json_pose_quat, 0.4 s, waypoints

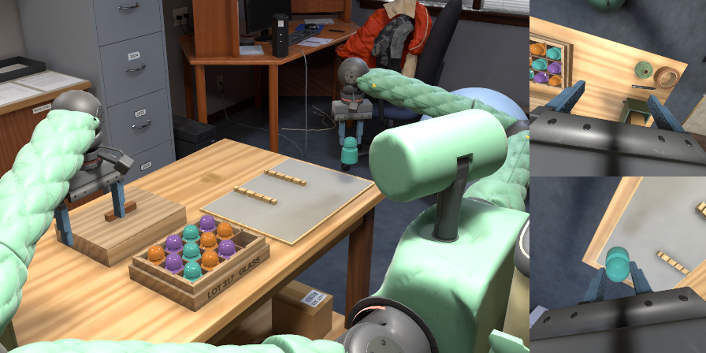R 581 -656 178, 0 0 -100, 73 69 0, 40. L 610 276 326, 0 0 -100, 0 100 0, 110. Base. Camera -214 875 883, 53 -73 -43, -81 -58 -2
{"right": {"position": [0.581, -0.656, 0.178], "rotation": [0.001, 0.397, 0.918, 0.000], "gripper": 0.040}, "left": {"position": [0.610, 0.276, 0.326], "rotation": [0.001, 0.000, -1.000, -0.001], "gripper": 0.110}, "base": [0.000, 0.000, 0.000]}

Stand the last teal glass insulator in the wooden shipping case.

{"right": {"position": [0.594, -0.502, 0.183], "rotation": [0.000, 0.397, 0.918, 0.001], "gripper": 0.030}}
